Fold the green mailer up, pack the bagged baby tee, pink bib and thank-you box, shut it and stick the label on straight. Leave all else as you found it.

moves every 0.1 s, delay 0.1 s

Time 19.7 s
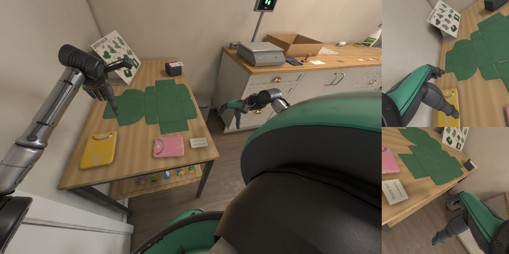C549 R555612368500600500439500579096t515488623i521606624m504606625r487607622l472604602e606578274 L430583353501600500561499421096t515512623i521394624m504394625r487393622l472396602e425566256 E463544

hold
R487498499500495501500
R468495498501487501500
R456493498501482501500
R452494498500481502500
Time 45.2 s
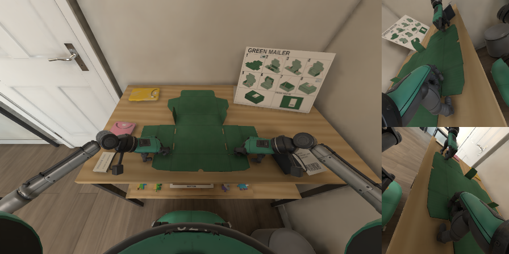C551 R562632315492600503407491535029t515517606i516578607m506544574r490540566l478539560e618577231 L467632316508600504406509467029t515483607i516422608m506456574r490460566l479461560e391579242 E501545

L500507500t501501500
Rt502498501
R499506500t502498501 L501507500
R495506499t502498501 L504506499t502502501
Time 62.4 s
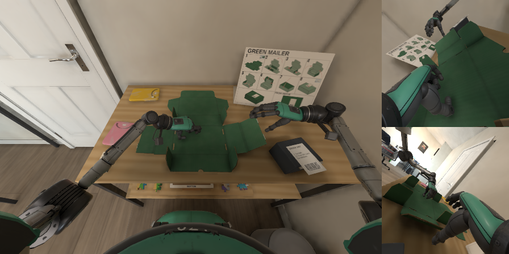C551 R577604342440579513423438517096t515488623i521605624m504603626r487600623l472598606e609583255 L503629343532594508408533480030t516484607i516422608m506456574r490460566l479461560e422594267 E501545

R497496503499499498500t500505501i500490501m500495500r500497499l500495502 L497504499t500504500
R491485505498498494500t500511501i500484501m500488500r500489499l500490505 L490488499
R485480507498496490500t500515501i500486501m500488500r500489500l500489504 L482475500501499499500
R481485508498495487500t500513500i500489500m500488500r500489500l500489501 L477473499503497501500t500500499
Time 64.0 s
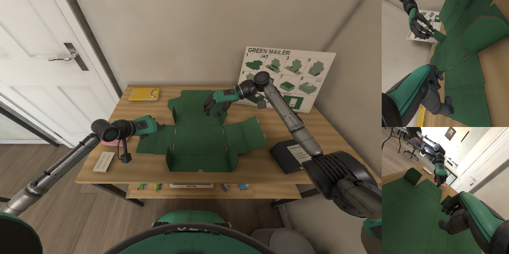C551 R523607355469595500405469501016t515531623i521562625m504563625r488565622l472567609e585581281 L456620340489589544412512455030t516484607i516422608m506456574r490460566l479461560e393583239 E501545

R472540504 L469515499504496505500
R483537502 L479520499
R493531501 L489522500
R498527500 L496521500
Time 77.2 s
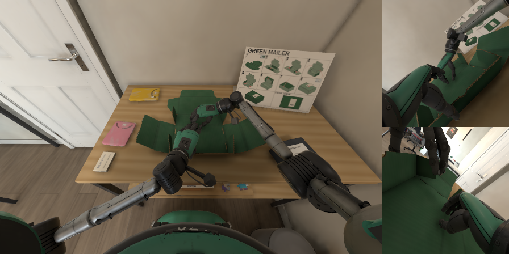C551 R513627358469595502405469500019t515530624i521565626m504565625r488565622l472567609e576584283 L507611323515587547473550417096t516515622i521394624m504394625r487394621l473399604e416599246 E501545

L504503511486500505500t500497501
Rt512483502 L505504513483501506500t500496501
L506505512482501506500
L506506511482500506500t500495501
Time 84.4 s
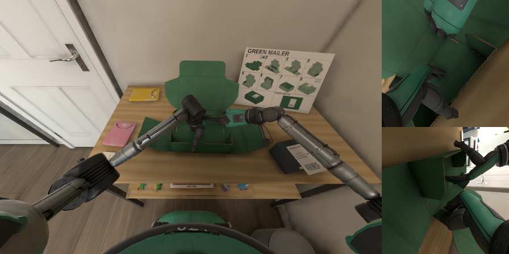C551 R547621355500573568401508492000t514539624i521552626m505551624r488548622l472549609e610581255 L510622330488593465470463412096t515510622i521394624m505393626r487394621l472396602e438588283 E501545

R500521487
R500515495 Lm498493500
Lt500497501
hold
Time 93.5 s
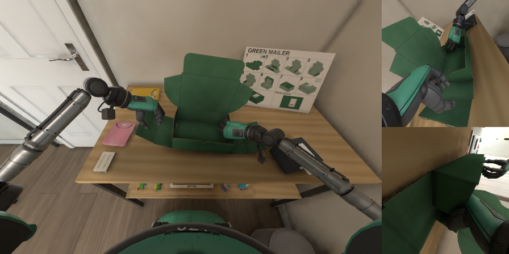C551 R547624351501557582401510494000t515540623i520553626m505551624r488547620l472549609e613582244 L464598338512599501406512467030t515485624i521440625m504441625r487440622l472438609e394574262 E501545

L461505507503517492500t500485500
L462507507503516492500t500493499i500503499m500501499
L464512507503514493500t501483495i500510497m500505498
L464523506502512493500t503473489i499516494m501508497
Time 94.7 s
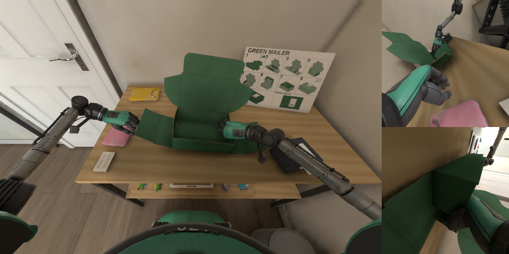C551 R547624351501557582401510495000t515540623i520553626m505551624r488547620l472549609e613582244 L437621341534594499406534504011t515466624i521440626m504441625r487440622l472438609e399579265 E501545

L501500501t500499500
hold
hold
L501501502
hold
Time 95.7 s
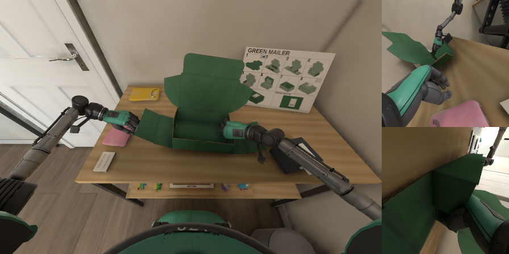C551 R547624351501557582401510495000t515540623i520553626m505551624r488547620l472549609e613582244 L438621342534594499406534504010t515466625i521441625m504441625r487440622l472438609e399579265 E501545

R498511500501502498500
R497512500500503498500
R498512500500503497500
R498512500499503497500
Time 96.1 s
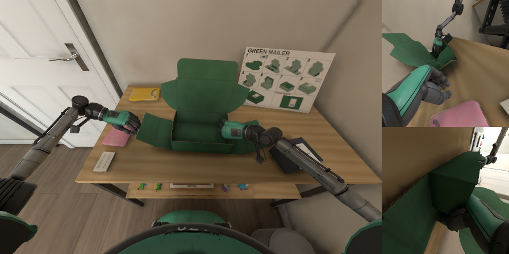C551 R546624351506560580401513498000t515540623i520553626m505551624r488548621l472549609e610585244 L438621342534594499406534504010t515466625i521441625m504441625r487440622l472438609e399579265 E501545

R499512500499503498500
hold
hold
hold
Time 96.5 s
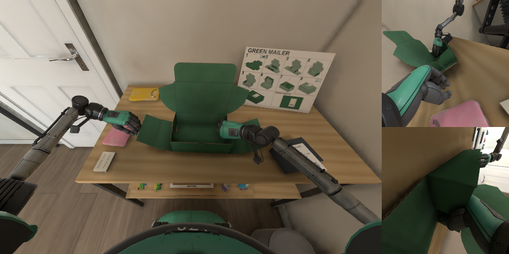C551 R545625350509561579401514500000t515540623i520553626m505551624r488548620l472549609e608586245 L438621342534594499406534504010t515466625i521441625m504441625r487440622l472438609e399579265 E501545

L513492500500500498500t500505500i500495500m500495500r500495500l500495500
L526483500500500497500
L532480499500501496500m500494500
L532481499499501496500i500499500m500496501
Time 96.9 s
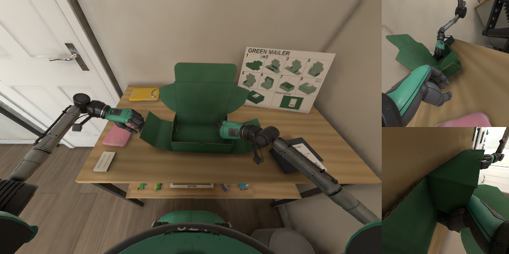C551 R545625350509561579401514500000t515540623i520553626m505551624r488548620l472549609e609586245 L446615341538593499408538504018t515470625i521436625m504437625r487436622l472434609e400580265 E501545

L528483499499501495500t500506500i500495500m501491500r500494500l500494500
L524485499499501495500t500507500i500493500m501489500r500493500l500493500
L519488500500500495500m501490500
L515489501500500494500t500501500i500499500m500496500r500499500l500499500
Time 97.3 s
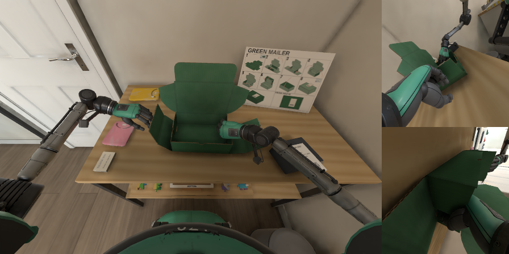C551 R545625350509561579401514500000t515540623i520553626m505551624r488548620l472549609e608587244 L456608340544590498411545504033t515476625i521430625m505426625r487429622l472427609e402582265 E501545

L514491501499500494500t500505500i500495500m500493500r500495500l500495500
L514492500499500494500t500508500i500492500m500490499r500492500l500492500
L516494500500500495500
L517496500500500495500e504503500
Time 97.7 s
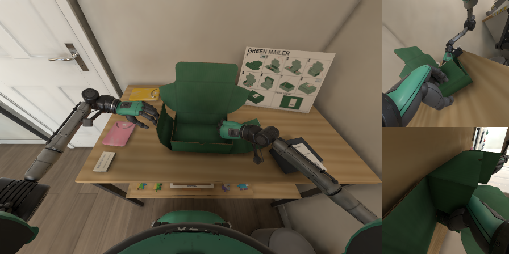C551 R545625350509561579401514500000t515540623i520553626m505551624r488548620l472549609e608586244 L462604340552585498415552504048t515483625i521423625m505418624r487422622l472420609e404584265 E501545

L517497500500500494500m499497500
L517498501500500494500t500503500i500498500m499497500r500497500l501498500
L517499501499500494500t500508500i500493500m499492500r500492500l501495500
L518500500499500494500i500493500m500492501
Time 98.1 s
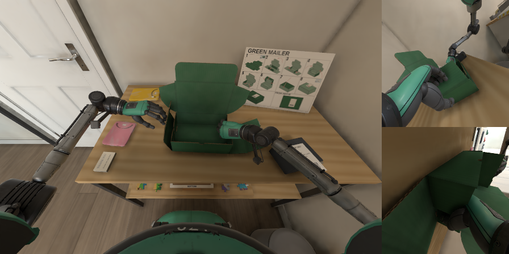C551 R545625350509561579401514500000t515540623i520553626m505551624r488548620l472549609e608587244 L470603340559580497420559504056t515487625i521419626m504415624r487418622l473416609e407586265 E501545

L518503500500500495500m500493501
L519505500500500495500l500498500
L519506500499500494500m500498500l500497500
L518507501499500495500m500500501
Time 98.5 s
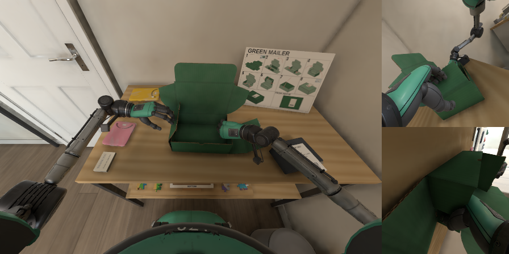C551 R545625350509561579401514500000t515540623i520553626m505551624r488548620l472549609e608587245 L478604339566575497425566503065t515492625i521414625m504409625r487413622l473412609e412589265 E501545

L518511501m500501500
L517515500500500501500m500501500
L515515500501500507500m500501500l500499500
L514513501501500513500t500498500i500503500m500502500r500503500l500501500
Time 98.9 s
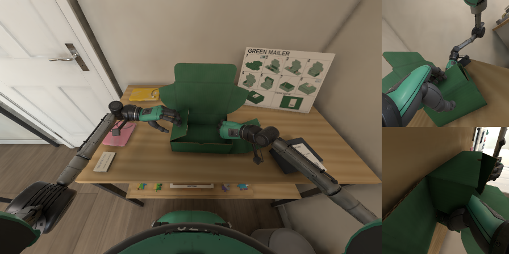C551 R545625350509561579401514500000t515540623i520553626m505551624r488548620l472549609e608587244 L484609339565576497424565504064t515492625i521414625m504411625r487413622l473411609e415591266 E501545

L512509501501500517500t500497500m500505500r500504500l500503500
L510507502502499519500t500497500m500505500l500502500
L507505503504499519500m500501500l499500499
L506505504505499518500t500494500i500504500m500500501r500503500l499501498
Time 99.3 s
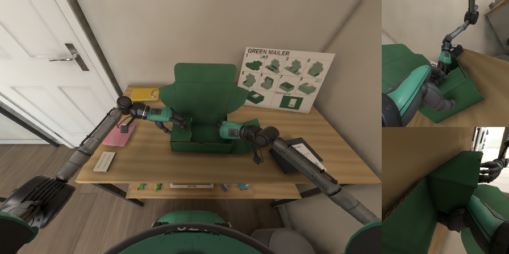C551 R545625351509561579401514500000t515540623i520553626m505551624r488548620l472549609e608587245 L488613340543590500410543505058t515489625i521417625m504416625r487417622l474418611e413588269 E501545

L504505505506499518500m500499500e494489511
L504505505506499517500t500494500i500505500m500502500r500504500l499503498
L503505505508498516500t500495500i500506500m500504500r500504500l499503499
L502506506510498515500t500495499m500504500r500504500l500503500
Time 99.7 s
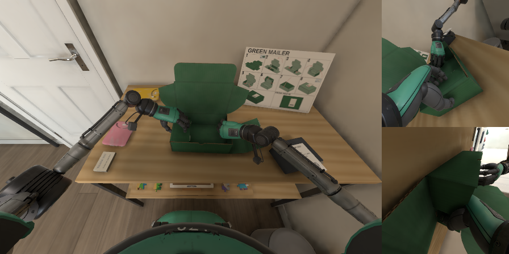C551 R545625350509561579401514500000t515540623i520553626m505551624r488548620l472549609e608587245 L488615341519598510402518506050t515484625i521420625m504417625r487422622l472421609e411584273 E501545

L502507506511498514500t500495499i499505500m500503500r500504500l500503500
L502508507512497512500t500495499i499506499m500503499r500504500l500503500
L502509508515497510500t499495499m500503499l500503500
L501510508516497509500t499495500m500503500r500503500
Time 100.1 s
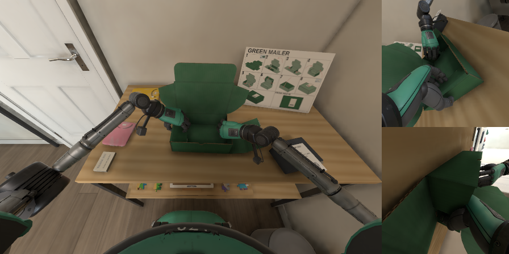C551 R545625350509561579401514500000t515540623i520553626m505551624r488548620l472549609e608587245 L488618344500596529400499504043t516481624i521425625m504421625r487426622l472425609e410583273 E501545

L501510508516497508500t499494499i500503500l500502500
L501511509517497507500t500494499i500504500m500502500r500502500
L500512509517497506500t500493499i500506500m500503500r500502500l500502500
L500511509516498505500t500492499i500506500m500503500l500502500
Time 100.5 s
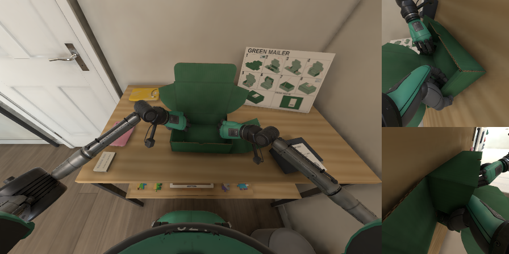C551 R545625350509561579401514500000t515540623i520553626m505551624r488548620l472549609e608587245 L487621349488585551401488497037t515478624i521428625m504424625r487429622l472427609e409585269 E501545

L498508507511501500500t500491499i500506500m500503500r500502500l500502500
L497506504504504495500t500490498i500506499m500503499r500502500l500503500
L496506503500505493500t500489498i500506499m500503500r500502500
L496506503499506492500t500489498i500508499m500504500r500503500l500503500
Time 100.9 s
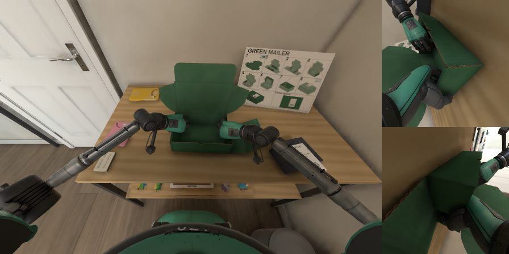C551 R545625351509561579401514500000t515540623i520553626m505551624r488548620l472549609e608587245 L486623350494580559400493500028t515473623i521431625m504428624r487432622l472430609e407585266 E501545

L496505503499506491500t501489498i500508499
L496504503499506491500t501488497i500510498m500504499r500503500l500503500
L496504503499506491500t502487497i500512497m500504499r500503500
L496503503499507491500t502487497i500513497l501502500
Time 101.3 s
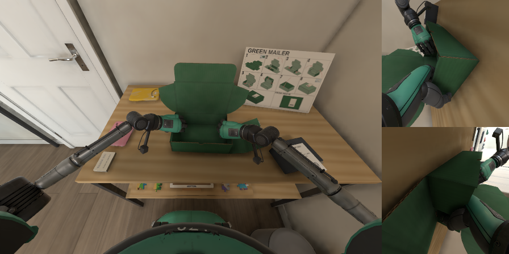C551 R545625351509561579401514500000t515540623i520553626m505551624r488548620l472549609e608587245 L486624351510580559401506509022t514469623i521431625m504433624r487435622l472433609e403583264 E501545

L496503504499507492500t502486496i500515496m500503499l501502500
L497502504499506493500t502486496i499516496m500503500r500501500
L498501503500505496500t501485496i499518495m500505499r500502500
L499500504501504499500i499519494r501504499l500501500
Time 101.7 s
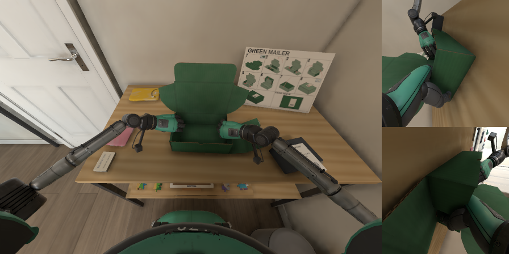C551 R545625351509561579401514500000t515540623i520553626m505551624r488548620l472549609e608587245 L485624351522579557403515517020t515467622i521431626m504433625r487436622l473435609e402583263 E501545

L499500504502503501500t501483495i499520494m500506498r501505498l500502500
L499500504502502503500
L500504502503499508500t501481493i500522493m500507498
L501509501505496512500
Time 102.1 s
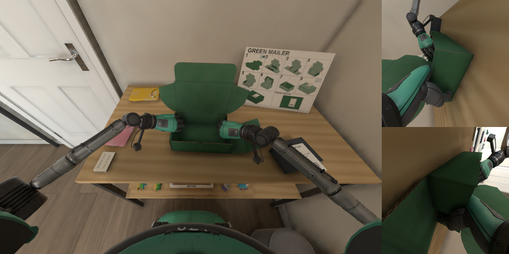C551 R545625351509561579401514501000t515540623i520553626m505551624r488548620l472549609e608587245 L485623352519578560402509519019t516467623i520431626m504434624r488438621l473437609e402582264 E501545

L500514500506494515500t501479492i500523493r500502500
L500517501505493515500t501477491i499523492m501506498
L498517502503495510500t503473489i499520494r500502500
L496516502500498505500
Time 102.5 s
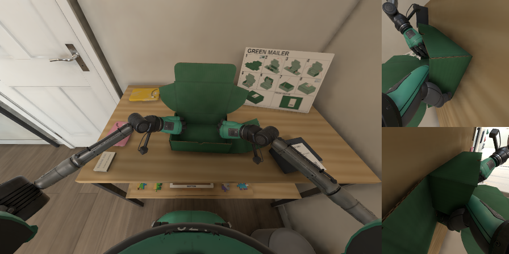C551 R545625351509561579401514501000t515540623i520553626m505551624r488548621l472549609e608587246 L485624352501573568401492511020t515469624i519433625m504436624r488440621l473437609e403583265 E501545

Lt504470487i501521494r500503499
hold
Rt503525489i499483493m500496498r501498499 Lt504468486i501522493m500506498
Rt501509497i500494498m500498499r500499500
Rt500499500i502500500m500501500r500501500l500501500
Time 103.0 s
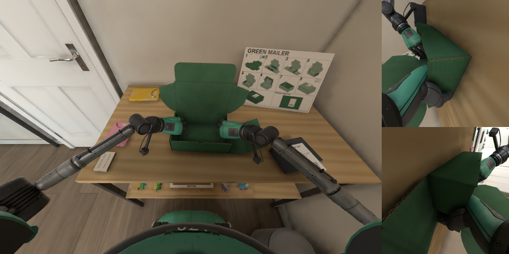C551 R545625351509561578401514501000t514540623i517553626m505551624r488548621l472549609e608587246 L485624352501573569401491511019t514469623i519432625m504436624r488441621l473437609e403583265 E501545

Rt501499500i503501500r500501500l500502500
Rt501499500i501502500m500502500r500502500l500503500
Rt501499500i500503500m500503500r500503500l500503500
Rt500496499i500507499m500506500r500508500l500507500
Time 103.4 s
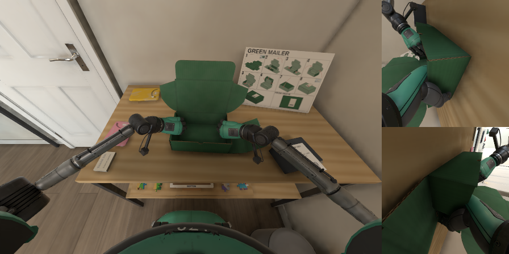C551 R545625351510562578401515501003t515537624i520555626m505553624r488550621l472552609e608587246 L485624352501573569401491511018t514468623i519433625m503436624r488441621l473437609e403583265 E501545

Rt500489500i500513500m500512501r500513500l499516500
Rt500486500i501510499m500511501r500510500l500513500
Rt501487500r500510501
Rt501493500m499503501l501505500
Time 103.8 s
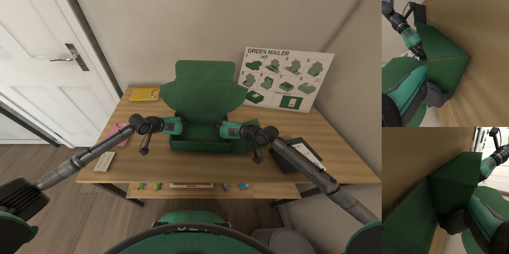C551 R545625351510562578401515501026t515525624i521567625m505565625r488563621l472566609e608587246 L485624352501573569401491511018t514468623i519433625m503436624r488441621l473437609e403583265 E501545

Rt500501500
R502504500502499500500t500505500
R504486496497499504500t500505501
R507466491492498509500
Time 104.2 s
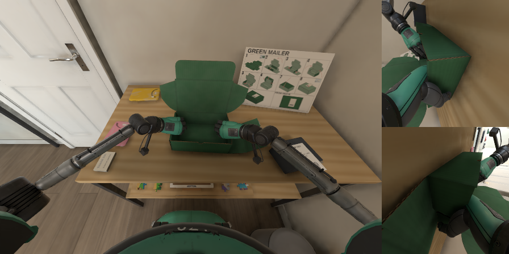C551 R545625350509563577401514500028t515524624i521568625m504567626r488567622l472570609e610585245 L485624352501573569401491511018t514468623i519433625m503437623r488442620l473437609e403583265 E501545

R510456490489497511500
R514459490487498511500
R521472493486499510500
R528485494485499509500
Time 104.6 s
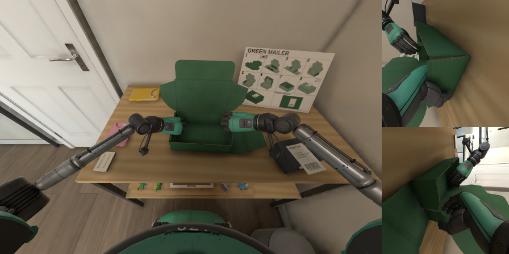C551 R550608344497576565400499497027t515526625i521568625m504567626r488567622l472570609e618574246 L485624352501573569401491511017t514467623i519434625m504437623r488442620l473437609e403583265 E501545

R533492495484500509500
R535495495484501509500
R536496495484500509500
R536496495484500509500
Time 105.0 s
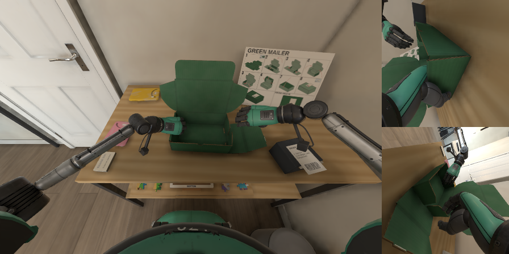C551 R564605340487588547401486499026t515526625i521568625m504567626r488567622l472570609e622569244 L485624352501573568401491511017t514467623i519434625m504437623r488442620l473437609e403583265 E501545

R535496496484500509500
R535497496484500509500
R536501496484500509500
R536507497484498508500
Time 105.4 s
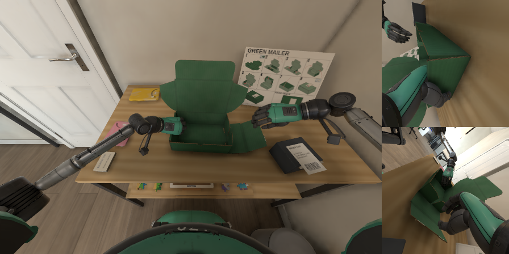C551 R578603336475593526404473504026t515526625i521568625m504567626r488567622l472570609e622567245 L485624352501573568401491511017t514467623i520434625m504437623r488442620l473437609e403583265 E501545

R536519500484496507500
R533530502486494507500
R517540503490495504500
R500543503495497501500
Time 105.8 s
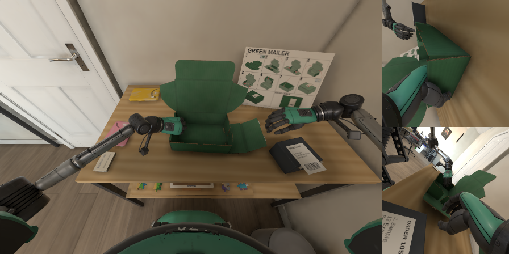C551 R593612334463593505407463506026t515526625i521568625m504567626r488567622l472570609e617572256 L485624352501573568401491511016t514467623i520434625m504437623r488442620l473437609e403583265 E501545

R495530502498499500500
hold
hold
hold
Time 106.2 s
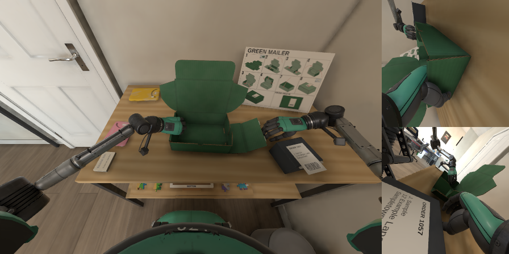C551 R592621334463593502407462505026t515526625i521568625m504567626r488567622l472570609e615574258 L485624352501573568401491511016t514467623i520434625m504437623r488442620l473437609e403583265 E501545

R487492503500500502500t500497500i500503501m500504500r500504500l500503500
R474484503500500504500
R469480503500500504500i500502500
R469480503500500505500m500502500e502500495
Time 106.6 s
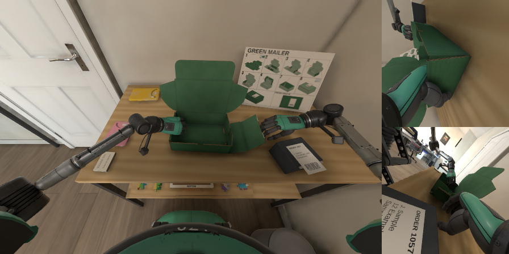C551 R585616335459591502409459505032t515524625i521570626m504570626r488571622l472573609e615575256 L485624352500573568401490511016t514467623i520435625m504438623r488442620l473437609e403583265 E501545

R473482503500500506500t500495500i500505500m500506500r500505500l500505500
R478485503500500507500t500498500i500502500m501503500r500501500l500502500
R479486503500500508500t500494500i500506500m501508499r500506500l500506500
R478488503500500508500t500492500i500507500m500511499r500507500l500507500
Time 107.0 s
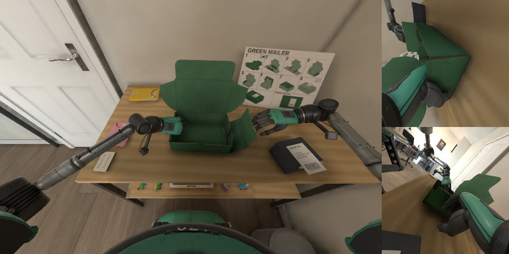C551 R573609335452587503413452505038t515521625i521573626m504574625r488574622l472576609e614576255 L485624352500573568401490511016t514467623i520435625m504438623r488442620l473437609e403583265 E501545

R477491504500500508500m500512500 L497514502498500502500
R476495504500500508500t500499500i500501500m500505500r500501500l500500499
R474497504500500508500t500496500i500504500m500507500r500504500l500504500
R474499504500500507500t500494500i500506500m500509500r500506500l500506500
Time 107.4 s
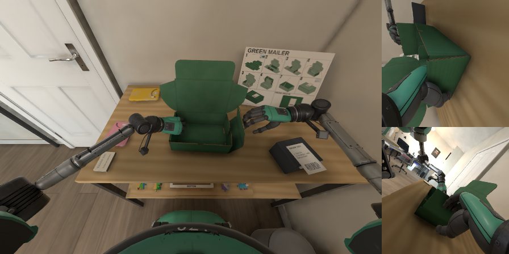C551 R563605336441581503419441505052t515514625i521579626m504583625r488580622l472581609e611580255 L485624352500573568401490511016t514467623i520435625m504438623r488442620l473437609e403583265 E501545

R473503504500500507500i500506500
R473507504500500507500l501502500
R475511503500500505500
R477515503m500500501e492507501
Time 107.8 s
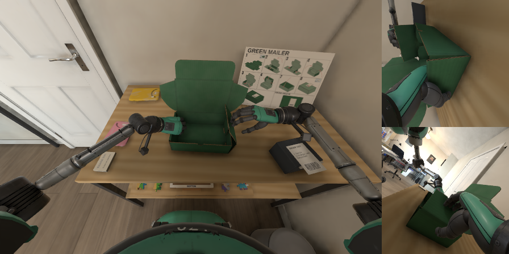C551 R551606336433575503426433504065t515508625i521586626m504591625r488586622l473588609e606585256 L485624352500573568401490511015t514467623i520435625m504438623r488442620l473437609e403583265 E501545

R482516503500501495500m500497501
R485514504500501489500t500501500i500498500m500498500r500497500l500498500
R487511503499500484500t500503500i500496500m500495500l500497500
R489508503499500481500m500495500
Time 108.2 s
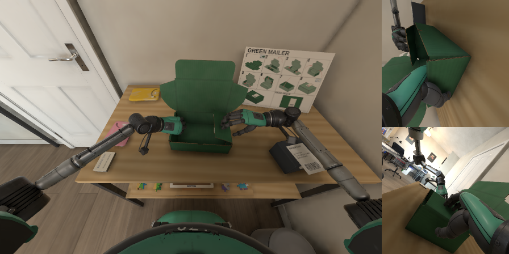C551 R544611337441580504420441505064t515508625i521585625m504590625r488585622l473586609e606584257 L485624352500573568401490511015t514467623i520435625m504438623r488442620l473437609e403583265 E501545

R492506504501501481500i500499500m500495500
R494506505503501481500t500503500i500501500m500495500r500497500l500497500
R496506506503501481500t500503500m500495500r500495500l500496500
R496505506504501482500t500504500m499500500l500496500
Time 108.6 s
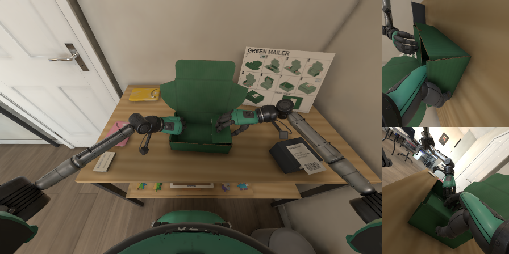C551 R542614338466594506406466504057t515512625i521584625m504584625r488582622l473583609e608580261 L485624352500573568401490511015t514467623i520435625m504438623r488442620l473437609e403583265 E501545

R497506506506502483500t500503500m500502500
R499507506508502483500i500498500m500499500r500499500
R499507507510503484500t500505499i500495500m500496500
R499508507511503486500t500505499r500499500l500499500
